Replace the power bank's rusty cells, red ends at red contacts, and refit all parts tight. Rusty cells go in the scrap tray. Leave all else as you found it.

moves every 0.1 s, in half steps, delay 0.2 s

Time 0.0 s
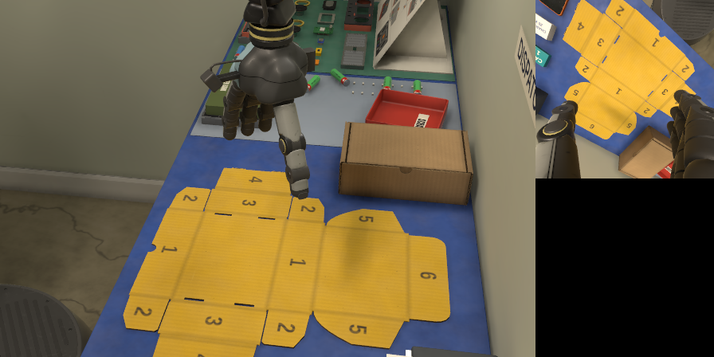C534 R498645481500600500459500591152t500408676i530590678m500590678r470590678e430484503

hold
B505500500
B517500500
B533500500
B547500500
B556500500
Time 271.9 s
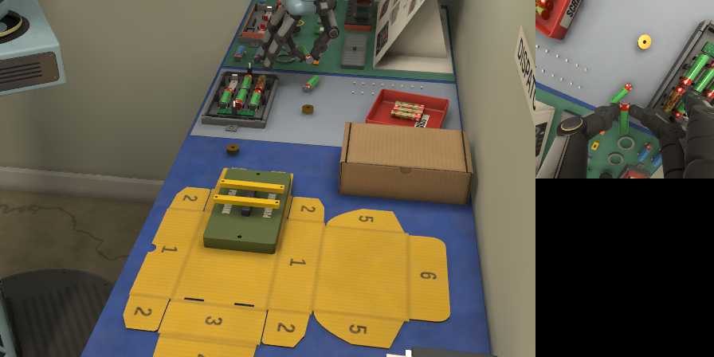C534 R513676634501600501402501482011t500481675i530599675m500516677r470597675e475543541

R371500474500534504500e458438504
R387504477500528504500e466450510
R411512482500524502500e478466511
R445526488500514502500e497492514
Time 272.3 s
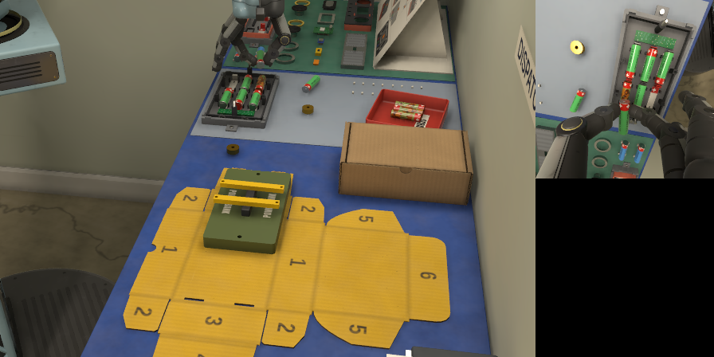C534 R486676628501600501400501506011t500481675i530595676m500516677r470595676e467530542

R472532493500508502500e509510514
R490524498
hold
R500500500
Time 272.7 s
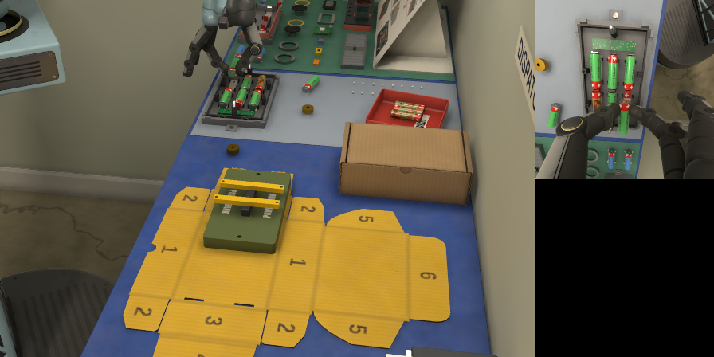C534 R476681626501600500401500515011t500482675i530595676m500516677r470595676e467530545

hold
hold
hold
hold
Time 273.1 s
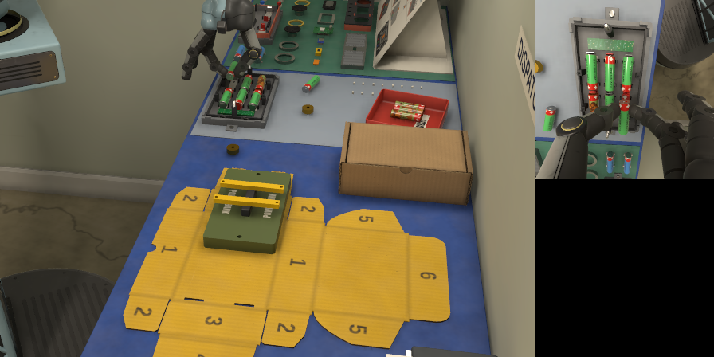C534 R476682626500600501401500515011t500482675i530595676m500516677r470595676e467530545

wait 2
R498508500
R496518502498502500500
R496522502
R498518502
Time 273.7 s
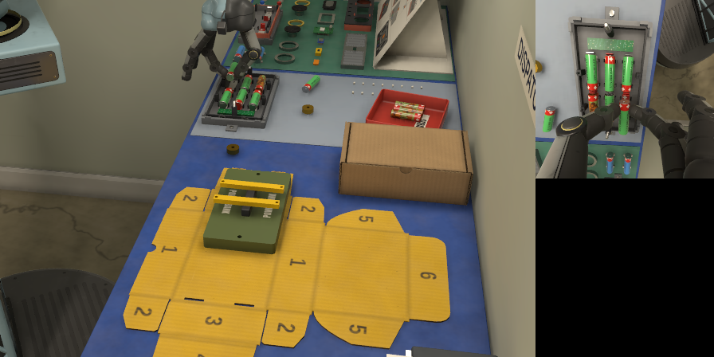C534 R476683626500600500401500515011t500482675i530595676m500516677r470595676e468531546

R498514500
R500512498
R500508500
hold
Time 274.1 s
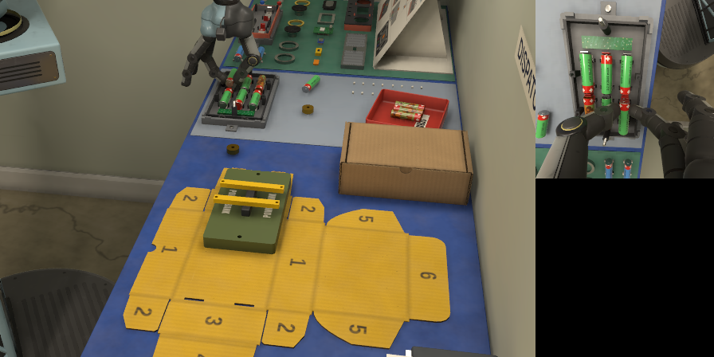C534 R475686626500600500401500516011t500482675i530595676m500516677r470595676e470533548

hold
Rt500513495m500481492
Rt500505499m500493498
Rt500499500m500501500
hold
R500496500t500499500
R500482500
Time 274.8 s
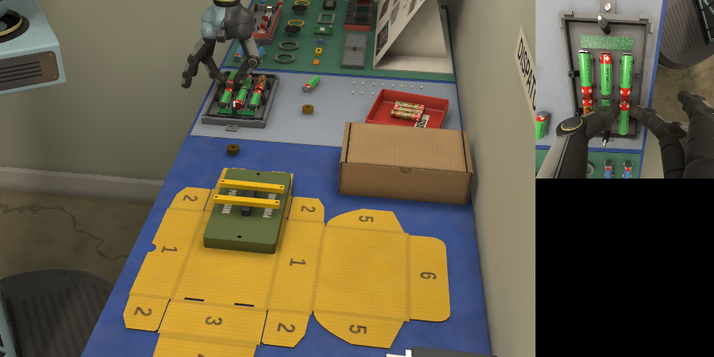C534 R475687626500600500401500516014t500480675i530595676m500517678r470595676e470533548

R500470500500506500500i500502499m500500499r500502499
R500470502502534500500i500507497m500501500r500507497
R502478506502564500500t500499500i500518490r500518490e481472513
R502488508500586500500i500520489m500502501r500520488e483474527
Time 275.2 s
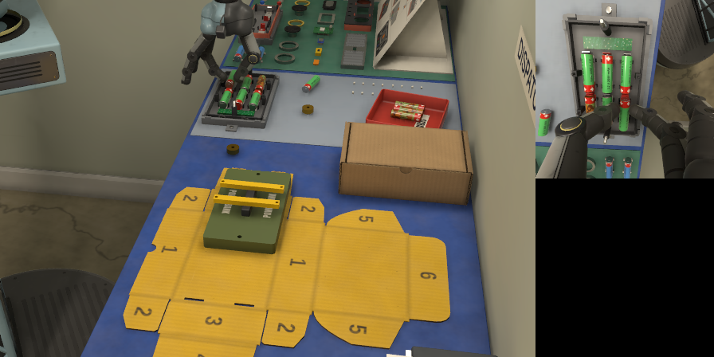C534 R475683626500600500402500519014t500480675i530595675m500517677r470595676e467529547

R502496510500592500500t500498500i500516490r500518488
R502500510500594500500i500512491r500513490
R503500512500596500500i500509493r500509493
R502500510500598500500i500507494r500506495
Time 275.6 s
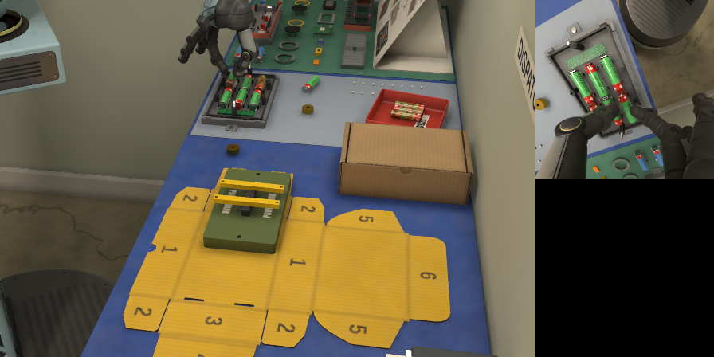C534 R476681628500600500429500570017t500479675i530616664m500519678r470617663e463523554

R502500510502598500500e480478543
R502498510502586500500i500501499m500501500
R502498508502570500500
R500498504500544500500i500503497
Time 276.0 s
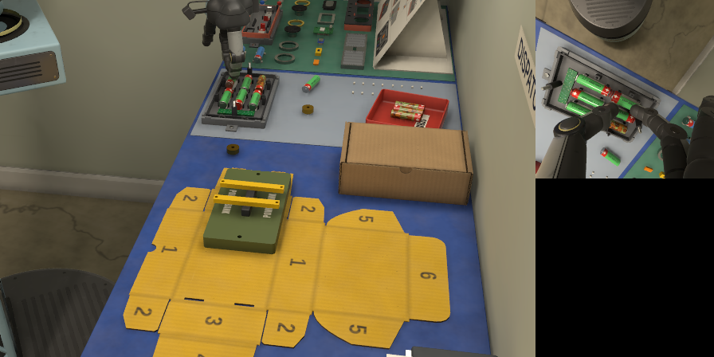C534 R476681630500600500488500599018t500478675i530621660m500519678r470624657e459518564

Ri500504496
hold
Ri500503497
R500500500500500500500
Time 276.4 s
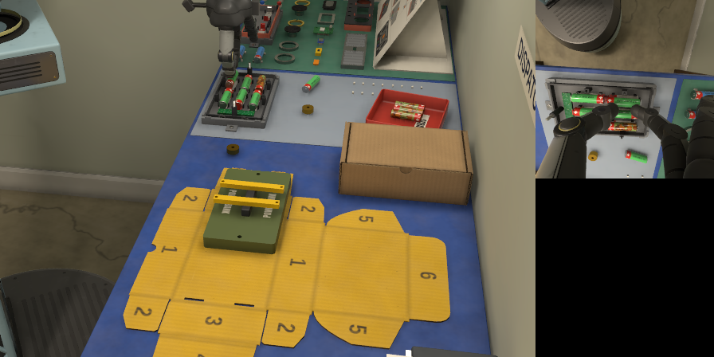C534 R477681631500600500515500599019t500478675i530621660m500520678r470624657e457517567

hold
Ri500503497
hold
Ri500503497
Ri500503497
Ri500503497
Ri500506494
hold
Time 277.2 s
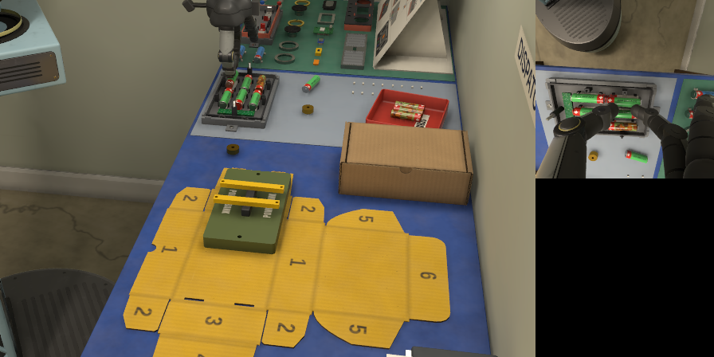C534 R477681631500600500515500599019t500478675i530619662m500520678r470624657e457517567

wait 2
R500510498
R498520498
R498526498
R500526500498500500500
R500530500496500500500
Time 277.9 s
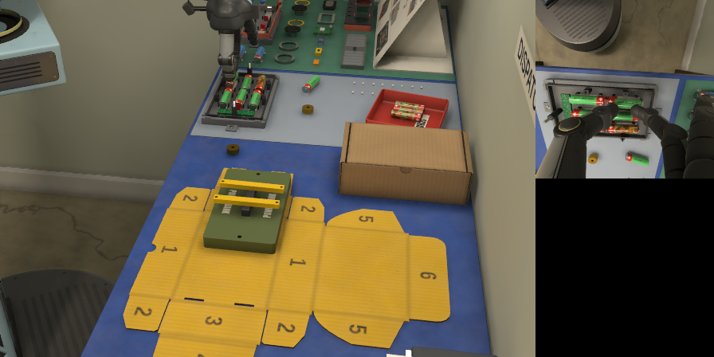C534 R476684631500600500515500599019t500478675i530619662m500520677r470624657e459518568

R500532500494500502500t500504499i500504496m500493498r500497502
R500530498t500509498i500501500m500486496r500493506
R500528498502500500500t500515495i500498502m500477491r500492506
R500526500506500500500t500519493i500495504m500474488r500492506
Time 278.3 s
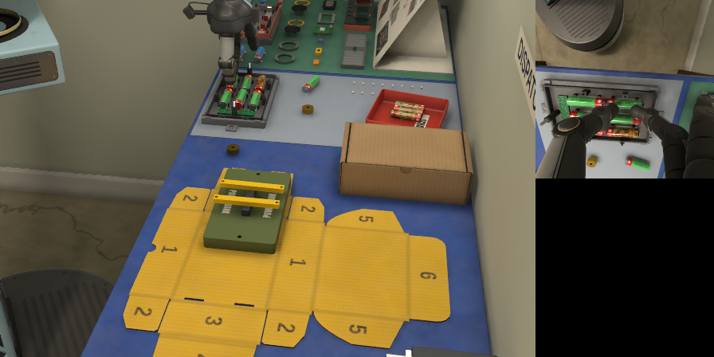C534 R476686630499600496515504599012t500480674i530618663m500515675r470621659e461520571

R500522506510500500500t500495504i500506494m500512505r500506495
R502506508508500500500t500492505i500507494r500507495e503504486
R502492508t500490506i500508493e495494482
R500480504t500491505i500505496m500509503r500503497e489488482
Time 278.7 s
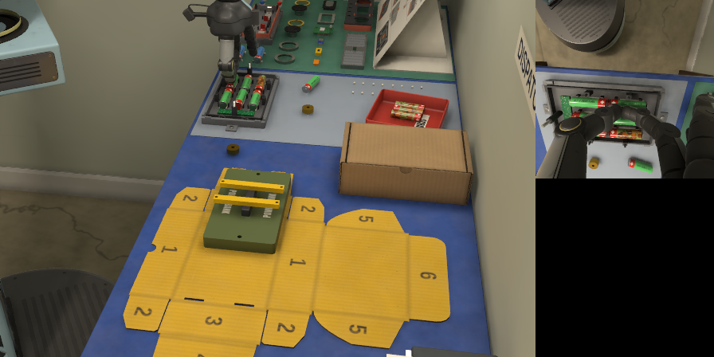C534 R476686630499600498515502599006t500483673i530619662m500512675r470621659e460520569

R500472500t500493504i500503497m500505502
R500478498t500499501
R500492500t500502499m500501500
Rm500500499
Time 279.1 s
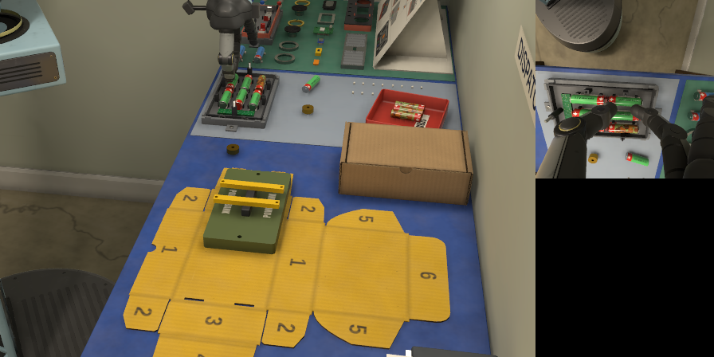C534 R476681630500600500515500599023t500474678i530624658m500520679r470624657e458517567

Rt500503498
hold
hold
hold
R500500498
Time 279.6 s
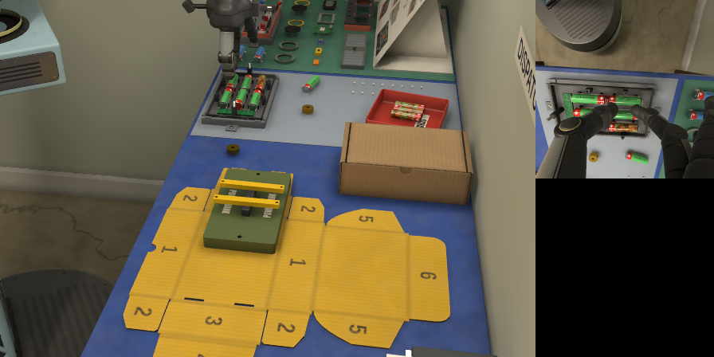C534 R476681630500600500515500599019t500478676i530624657m500520678r470624657e458517566

hold
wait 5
R526502497500498500500t500503500m500498500
R554502494500496500500t500503499m500496499r500500501
R570504489500496500500t500512495i500495504m500482493r500497503
